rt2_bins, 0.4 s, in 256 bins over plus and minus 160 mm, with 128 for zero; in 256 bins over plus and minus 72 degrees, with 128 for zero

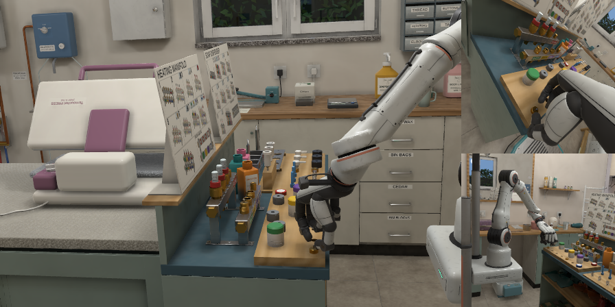R 480 158 899, 2 -1 -100, 50 -87 1, 15, tips 24 41 154, 24 93 156, 9 61 105, -14 57 94, -30 55 85. Base. Camera 450 1349 1435, 17 -95 -25, -98 -17 -5

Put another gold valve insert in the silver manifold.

0 128 127 118 127 128 128 227 128 128 128 128 128 128 128 128 128 128 128 128 128 128 128 128 128 128
